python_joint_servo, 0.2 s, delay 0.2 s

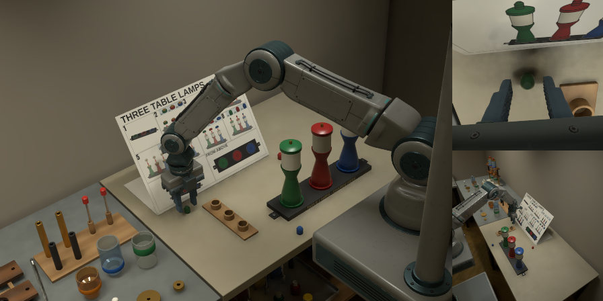R joints -17 67 12 73 -16 41 34, 627 250 810, 0 1 -100, -1 -100 -1, 37. Torso joints 606. Base. Camera -512 909 1899, 67 -48 -57, -62 -78 -7
arm.servo_j([-0.294, 1.167, 0.204, 1.276, -0.273, 0.724, 0.594])
arm.gripper.move(0.037)
torso.move(0.606)
base.move(0.000, 0.000, 0.000)

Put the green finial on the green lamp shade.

arm.servo_j([-0.297, 1.193, 0.200, 1.261, -0.274, 0.710, 0.593])
